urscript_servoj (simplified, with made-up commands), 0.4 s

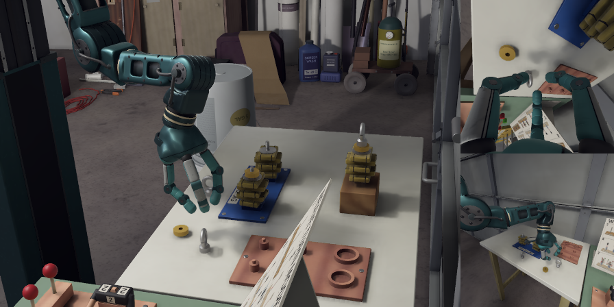R joints 12 16 78 -16 -108 -21, 490 -120 77, 39 -11 -91, 91 19 36, 34, tips 0 -25 152, 22 13 152, -22 12 152. Torso joints 810. Base. Camera 1071 -977 647, -47 78 -42, 87 49 -5
servoj([0.2067, 0.2845, 1.3700, -0.2824, -1.8921, -0.3731])
rq_move(197)
set_thumb([0.000, -0.025, 0.152])
set_index([0.022, 0.013, 0.152])
set_middle([-0.022, 0.012, 0.152])
set_torso([0.810])
set_base([0.000, 0.000, 0.0000])

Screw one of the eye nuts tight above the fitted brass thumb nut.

servoj([0.1307, 0.2328, 1.3921, -0.6613, -1.6249, -0.9472])
rq_move(196)
set_thumb([0.000, -0.025, 0.153])
set_base([0.000, 0.000, -0.0001])
